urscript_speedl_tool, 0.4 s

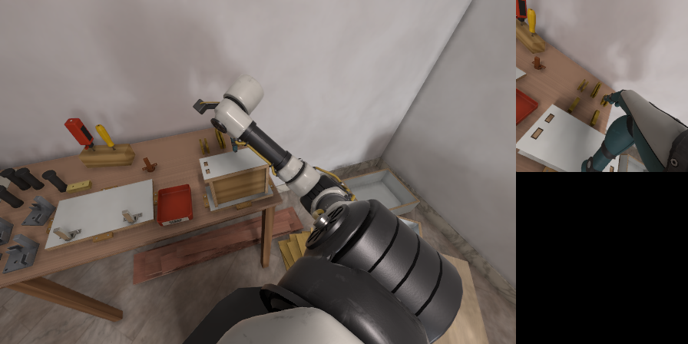R -90 450 559, -6 100 -1, -33 -1 94, 96, tips 16 -21 118, 21 114 121, 4 115 120, -13 115 117, -28 111 97. Base. Head -49 48. Camera 723, 0 75 67, 100 0 0

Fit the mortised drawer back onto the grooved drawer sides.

halt
